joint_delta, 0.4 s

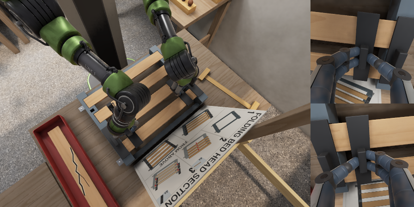R joints -26 20 63 -35 -90 -77, 546 -54 83, -1 7 -100, -27 96 7, 8, tips 0 -12 144, 12 12 146, -12 13 146. L joints -8 5 83 -33 -102 -69, 472 216 84, 2 -7 -100, -27 96 -7, 11, tips 0 16 145, 12 -12 146, -12 -12 146. Torso joints 770. Base. Camera 707 -34 724, -32 18 -93, 42 91 4

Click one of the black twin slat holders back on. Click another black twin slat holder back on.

R500497516500490493492t500522489i500481491m500481491 L500499512499491495489t500476488i500517492m500519492 B500500500
